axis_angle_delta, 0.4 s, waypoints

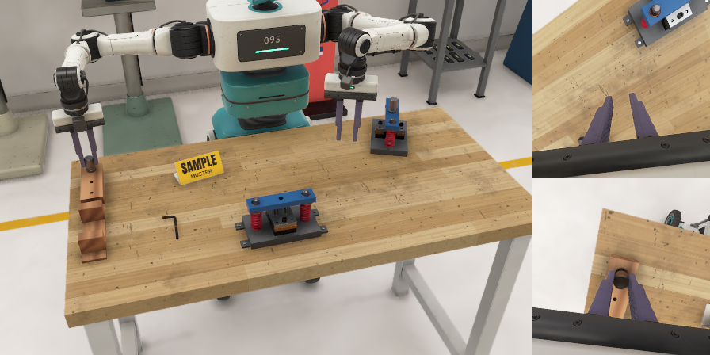R 245 -568 68, 0 0 -100, -10 99 0, 25. L 480 120 186, 0 0 -100, -37 -93 0, 31. Base. Camera 1651 -368 976, -78 18 -59, 23 97 -1

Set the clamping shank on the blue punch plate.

right position: 0.1 0.1 2.4; gripper: 1.9
base: 0.0 0.0 0.0
